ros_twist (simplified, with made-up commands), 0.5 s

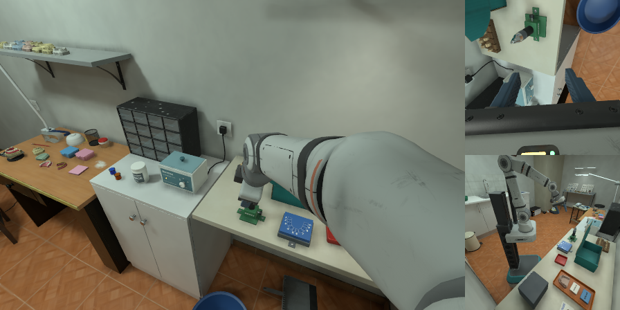R 415 -57 272, 47 -7 -88, -73 52 -44, 65. Base. Camera 8 122 692, 79 -26 -56, -31 -95 0

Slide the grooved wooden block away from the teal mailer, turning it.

twist: {linear: {x: 0.156, y: -0.016, z: -0.054}, angular: {x: 0.02, y: 0.11, z: -0.03}}
gripper: {position: 0.065}
cmd_vel: {linear: {x: 0.000, y: 0.000}, angular: {z: 0.000}}
